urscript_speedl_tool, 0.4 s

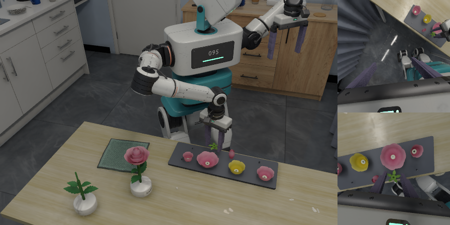R 160 927 1001, 0 100 0, -77 0 64, 50. L 467 596 1208, 0 100 0, -94 0 -35, 128. Base. Camera 994, -2 59 80, 100 4 0

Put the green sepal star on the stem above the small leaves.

speedl(in_tool([0.121, 0.028, -0.183, 0.01, 0.00, 0.28]), a=5) # right
rq_move(160) # right
speedl(in_tool([0.000, 0.000, 0.000, 0.00, 0.00, 0.00]), a=5) # left
rq_move(0) # left
set_base([0.000, 0.000, 0.000])
